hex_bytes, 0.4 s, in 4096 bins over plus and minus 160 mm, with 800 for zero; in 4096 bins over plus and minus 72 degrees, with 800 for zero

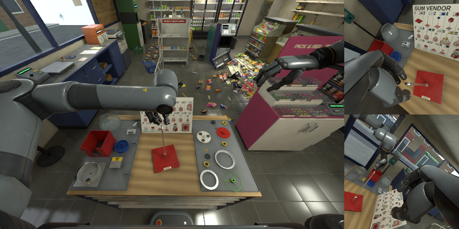R 360 239 387, -40 91 8, -90 -41 17, 35, tips 17 21 124, 26 72 125, 6 72 124, -13 41 67. L -46 405 345, 27 95 -15, 82 -31 -48, 22, tips 17 -27 123, 25 -66 124, 6 -66 124, -13 -41 67. Base. Head 0 46. Camera 812, 0 72 70, 100 0 0

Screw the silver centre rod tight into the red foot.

800800800800800800A288008008008008008008008008008008008007FD7AE8E6800800800C6B800800800800800800800800800800800800800800800800800
